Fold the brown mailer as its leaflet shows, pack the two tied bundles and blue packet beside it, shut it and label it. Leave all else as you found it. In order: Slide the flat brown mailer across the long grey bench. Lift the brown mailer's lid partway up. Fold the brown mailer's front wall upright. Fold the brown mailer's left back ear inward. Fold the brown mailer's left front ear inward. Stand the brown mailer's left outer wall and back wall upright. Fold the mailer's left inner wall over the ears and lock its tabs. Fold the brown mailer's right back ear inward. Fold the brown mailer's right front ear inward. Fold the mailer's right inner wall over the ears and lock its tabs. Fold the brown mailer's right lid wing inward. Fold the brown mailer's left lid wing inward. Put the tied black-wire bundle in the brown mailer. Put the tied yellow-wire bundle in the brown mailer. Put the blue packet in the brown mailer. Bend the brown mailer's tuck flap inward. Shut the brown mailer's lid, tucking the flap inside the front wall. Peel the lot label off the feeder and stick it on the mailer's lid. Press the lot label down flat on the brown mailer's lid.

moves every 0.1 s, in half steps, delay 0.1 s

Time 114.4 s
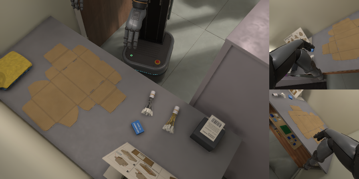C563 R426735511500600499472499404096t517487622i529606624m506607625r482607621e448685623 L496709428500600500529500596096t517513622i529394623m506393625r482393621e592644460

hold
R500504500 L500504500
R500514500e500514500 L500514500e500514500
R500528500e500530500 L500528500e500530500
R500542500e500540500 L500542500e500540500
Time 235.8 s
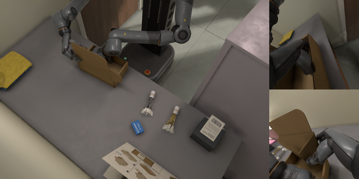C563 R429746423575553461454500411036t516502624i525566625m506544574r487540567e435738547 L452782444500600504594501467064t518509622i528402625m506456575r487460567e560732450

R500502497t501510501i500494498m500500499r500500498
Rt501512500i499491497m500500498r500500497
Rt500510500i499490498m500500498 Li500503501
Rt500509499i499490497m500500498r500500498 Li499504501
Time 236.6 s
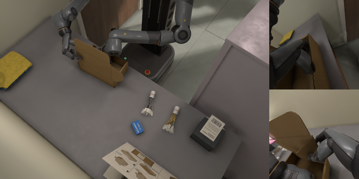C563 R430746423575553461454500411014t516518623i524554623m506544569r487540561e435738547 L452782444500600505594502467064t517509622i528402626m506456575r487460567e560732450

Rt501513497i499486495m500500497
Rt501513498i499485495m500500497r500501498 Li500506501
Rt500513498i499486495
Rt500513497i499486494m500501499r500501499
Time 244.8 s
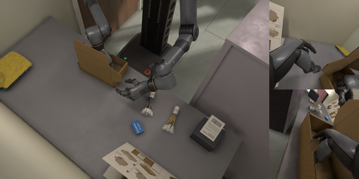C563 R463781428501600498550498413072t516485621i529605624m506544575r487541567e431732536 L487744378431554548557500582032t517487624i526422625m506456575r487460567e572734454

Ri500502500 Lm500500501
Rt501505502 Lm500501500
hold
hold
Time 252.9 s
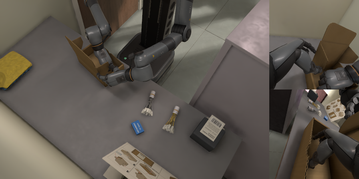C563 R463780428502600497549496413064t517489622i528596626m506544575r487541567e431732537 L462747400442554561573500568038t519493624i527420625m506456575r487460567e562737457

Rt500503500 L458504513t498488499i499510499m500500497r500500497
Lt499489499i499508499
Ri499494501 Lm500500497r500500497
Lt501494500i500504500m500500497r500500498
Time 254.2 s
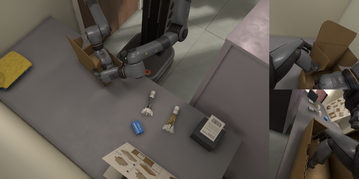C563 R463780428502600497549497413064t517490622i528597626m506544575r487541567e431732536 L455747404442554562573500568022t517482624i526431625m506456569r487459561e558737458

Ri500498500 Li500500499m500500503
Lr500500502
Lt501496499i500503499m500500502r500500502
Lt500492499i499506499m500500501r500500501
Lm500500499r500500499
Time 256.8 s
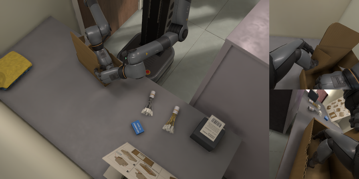C563 R462780428501600497550497413064t517490622i528598625m506544575r487541567e431732536 L456747403442554562573500568003t517469623i524443624m506456566r486457557e558737457

L508504487t500503499i501496499m500500501r500501501
Ri499493501 L520502473t500511500i501487500m500500504r500501505
Ri499494501 L537502459t500519500i502477501m500500506r500502506
L545502453t500522501i502476502m500500506r500501506
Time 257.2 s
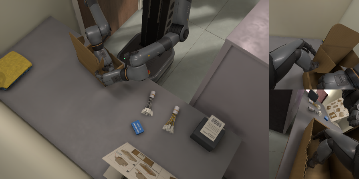C563 R463780428501600497550497413064t517490622i528597626m506544575r487541567e431732536 L459747400442554562573500568014t517476623i525434623m506456568r487458560e559736456

L545502453t500520501i502480501m500500505r500501504
Ri499495501 L543502461494500492500t500517501i502484501r500500503
L541502475487498485500t500515500i501484500m500500502
L541500485480498480500t500515498i501488500r500500501
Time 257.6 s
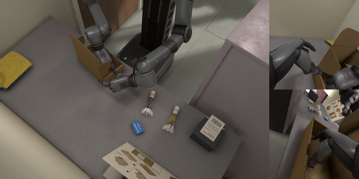C563 R463780428502600497550496413064t517490622i528597626m506544575r487541567e431732536 L469747391444558560573500568053t517501624i528407625m506456574r487459566e562733452

L540500491476498478500i501490498
Ri499496501 L539500492475498476500
L537502490475498476500
L537500490475498476500i500499500
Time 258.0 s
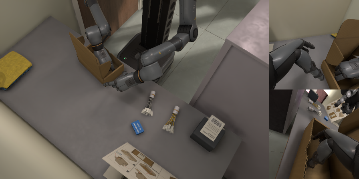C563 R463780428502600497550497413064t517490622i528597626m506544575r487541567e431732536 L478747389454576547572500570071t517513622i529395624m506456575r487460566e569732452

R500526507i500497500 L539502492475498476500
R500506507 L536504491476500478500
R499480506i500498500 L531508492479504478500
R491444509503512500500t501501500 L529510492480506480500
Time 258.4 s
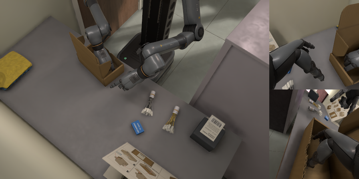C563 R463780429501600499550498413062t518491622i528597626m506544575r487541567e430732537 L487748387468589532571501570072t517513622i529394624m506456575r487460566e577731452

R482412513500526500500t499497500i501504500 L528506494479508481500
R479404522501532502500t498496499i501509498 L530506498479508481500
R482408526501532502500t498496499i501508498 L530506498480508482500
R491428546502526499500i500505498 L531510495480506482500
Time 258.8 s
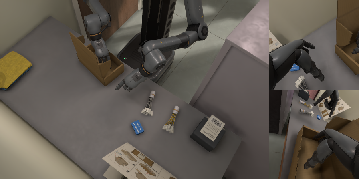C563 R459760433500600499531499405068t517488622i529601625m506544575r487541567e427731540 L494750385485597517576501565071t517513622i529395624m506456575r487460566e583728452

R503448569502520496500 L527510493480506482500
R501466580502520496500 L518504497488504487500
R493474579502524496500
R478482572503528498500
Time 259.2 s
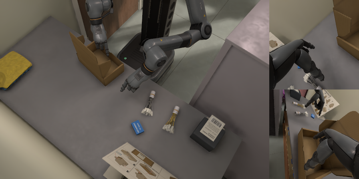C563 R458751446503600499517499401069t517487622i529601625m506544575r487541567e426733549 L499751384494599508578500563071t517513622i529395624m506456575r487460566e585727452

R467488563502532499500
R460490561502534499500
R459492562502534499500
R457492561501534502500
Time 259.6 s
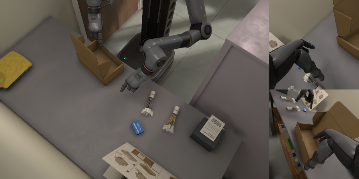C563 R451748460504600499492499400069t517487622i529601625m506544575r487541567e427735563 L498751384494599508578499563071t517513622i529395624m506456575r487460566e585727452

R458492558501534502500
R456494544502534499500 L500502500
R450498529500534497500
R445502513499536498500
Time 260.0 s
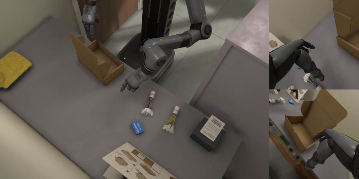C563 R442747471504600498467500405069t517487622i529601625m506544575r487541567e429736575 L498751384494599508578500563071t517513622i529395624m506456575r487460566e585727452

R441506501499536498500
R438506493498534497500
R436508490498534497500
R437508489498534497500
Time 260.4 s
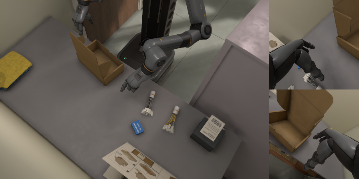C563 R429748471506600495444500417069t517487622i529601625m506544575r487541567e431737577 L498751384494599508578499563071t517513622i529395624m506456575r487460566e585727452

R440506489498532497500
R461504494499522498500
R486502498
hold
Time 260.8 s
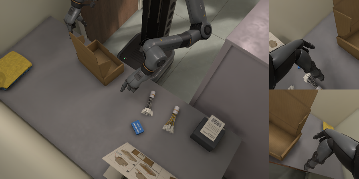C563 R419749469508599493429501429069t517487622i529601625m506544575r487541567e432738573 L498751384494599508578499563071t517513622i529395624m506456575r487460566e585727452

hold
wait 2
L501500502
R500500500 L501498504
hold
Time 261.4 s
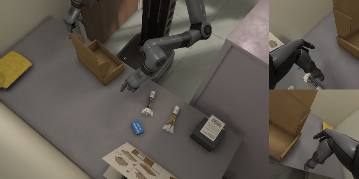C563 R419749469507599493429500429069t517487622i529601625m506544575r487541567e432738573 L498751384494599508578499563071t517513622i529395624m506456575r487460566e585727452

hold
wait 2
Lm500500507r500501502
Lm500492527r500501518
Li500499500m500466545r499481545
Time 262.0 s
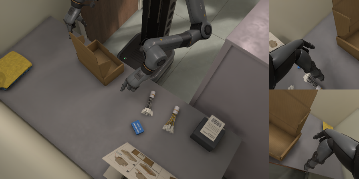C563 R419749469507599493429500429069t517487622i529601625m506544575r487541567e432738573 L499751385494599508578499563071t517513622i529395624m506457579r487460568e585727452

Lm500444541r496447551
Lm500450522r495442536
Lm500470505r496455511
Lm500485499r498477499
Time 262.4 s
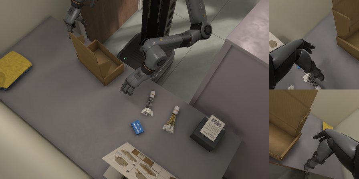C563 R419749469507599493429500429069t517487622i529601625m506544575r487541567e432738573 L499751385494599508578499563096t517513622i529395624m506403625r484410623e585727452

L500500500r499488498
hold
Rm500500505r500499502
Rm500506524r501498515
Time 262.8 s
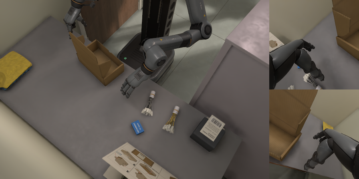C563 R419749469507599493429500429069t517487622i529602625m506544575r487540567e432738573 L499751385494599508578499563096t517513622i529395624m506393624r482394621e585727452

Rm500530543r500511540
Ri500505498m500554542r497550552
Rm500551525r495566537
Rm500529507r495554513
